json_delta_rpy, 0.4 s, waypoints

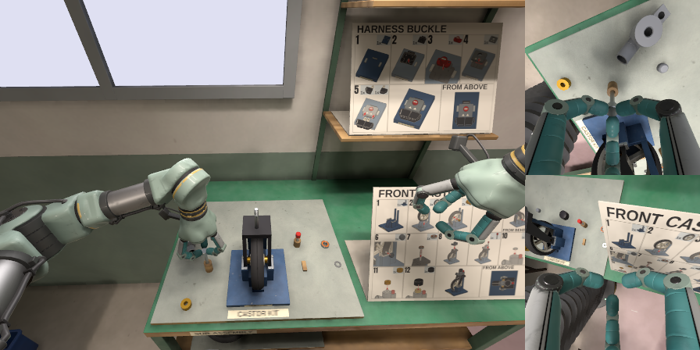R 434 -307 289, 28 28 -92, -20 -92 -34, 28, tips 0 -22 133, 19 11 132, -19 11 133. L 457 179 99, 0 0 -100, 96 27 0, 12, tips 0 14 132, 13 -7 132, -12 -7 132. Base. Camera 113 4 614, 80 5 -60, 6 -100 0

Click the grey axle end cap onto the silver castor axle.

{"right": {"position": {"x": 0.0, "y": 0.1, "z": 0.4}, "rotation": {"roll": 0.0, "pitch": 0.1, "yaw": 0.0}, "thumb": {"thumb_x": 0.0, "thumb_y": -0.2, "thumb_z": 0.1}, "index": {"index_x": 0.1, "index_y": 0.1, "index_z": -0.1}, "middle": {"middle_x": -0.1, "middle_y": 0.1, "middle_z": -0.1}}, "left": {"position": {"x": -3.0, "y": 19.8, "z": 53.5}, "rotation": {"roll": -2.2, "pitch": -2.7, "yaw": -0.4}, "grip": 0.00, "thumb": {"thumb_x": 0.0, "thumb_y": -5.2, "thumb_z": -2.8}, "index": {"index_x": -8.0, "index_y": 5.0, "index_z": -4.7}, "middle": {"middle_x": 8.1, "middle_y": 5.0, "middle_z": -4.7}}, "base": {"forward": 0.2, "left": -0.1, "turn_left": 0.0}}
